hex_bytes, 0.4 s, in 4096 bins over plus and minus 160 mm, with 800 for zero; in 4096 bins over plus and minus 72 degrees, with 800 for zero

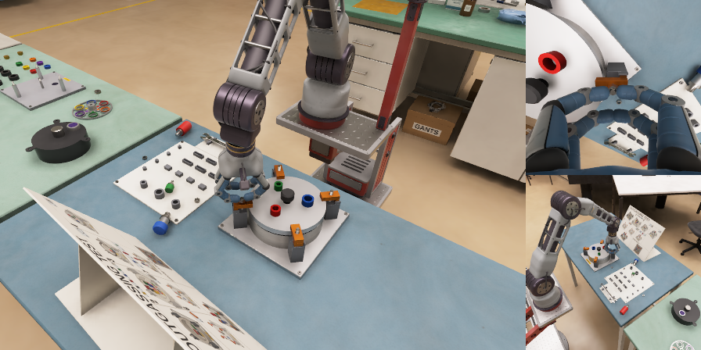R -37 575 611, -1 99 13, -99 1 -17, 8, tips 18 -12 130, 18 12 130, -18 6 129, -18 -6 129. Base. Camera 665, 2 64 77, 100 -2 0

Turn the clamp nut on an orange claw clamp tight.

85973F7F98AE7FFD7CFFF800800800800800800800800800800800800800800800
